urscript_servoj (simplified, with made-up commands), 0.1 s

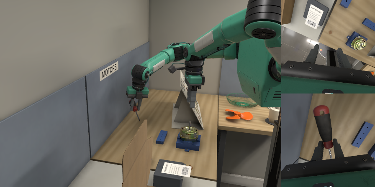R joints 82 28 -94 84 -106 83 134, 678 -147 1021, 13 -10 -99, -96 -25 -10, 27. L joints 131 38 -127 127 -70 65 -105, 442 162 1175, 1 0 -100, 0 -100 0, 50. Torso joints 771. Base. Camera 660 1187 1563, -1 -95 -32, -100 1 0
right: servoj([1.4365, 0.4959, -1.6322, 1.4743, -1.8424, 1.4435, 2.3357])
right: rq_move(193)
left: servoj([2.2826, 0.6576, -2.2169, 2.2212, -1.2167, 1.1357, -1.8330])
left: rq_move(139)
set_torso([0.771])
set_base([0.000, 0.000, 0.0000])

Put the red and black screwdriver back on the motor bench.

right: servoj([1.3852, 0.4657, -1.5825, 1.3323, -1.8401, 1.4130, 2.6447])
right: rq_move(255)
left: servoj([2.2841, 0.6584, -2.2157, 2.2213, -1.2142, 1.1372, -1.8337])
